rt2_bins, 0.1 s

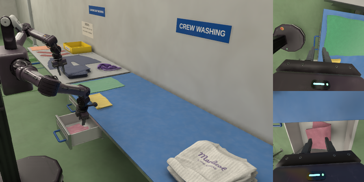R 375 -296 791, 4 37 -93, 0 -93 -37, 45. L 417 192 991, 14 0 -99, 99 -2 14, 25. Base. Camera -130 -1670 1629, 53 75 -39, 82 -57 2

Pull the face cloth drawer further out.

0 129 131 139 117 128 128 151 128 128 128 128 128 128 197 128 128 128
